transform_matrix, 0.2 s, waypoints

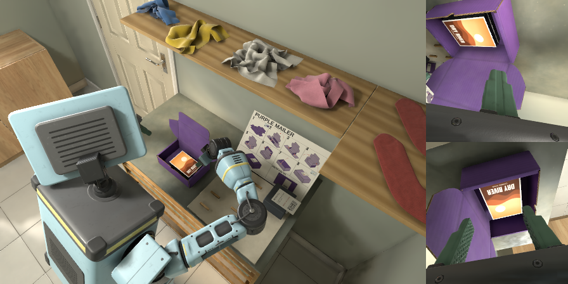R 511 -28 1021, -1 46 -89, -100 1 2, 66. L 439 275 1049, 42 -45 -79, 49 85 -22, 0. Base. Camera 27 -499 2015, 47 40 -79, 65 -76 1
right matrix: -0.017 -1.000 -0.012 0.511 -0.890 0.009 0.456 -0.028 -0.455 0.019 -0.890 1.021; gripper: 0.066
left matrix: -0.763 0.487 0.425 0.439 0.289 0.846 -0.449 0.275 -0.578 -0.219 -0.786 1.049; gripper: 0.000
base: 0.000 0.000 0.000

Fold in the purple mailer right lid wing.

right matrix: -0.022 -1.000 -0.020 0.549 -0.772 0.004 0.636 -0.091 -0.635 0.029 -0.772 1.066; gripper: 0.050
left matrix: -0.764 0.486 0.424 0.439 0.290 0.846 -0.448 0.275 -0.577 -0.219 -0.787 1.048
base: 0.000 0.001 0.000
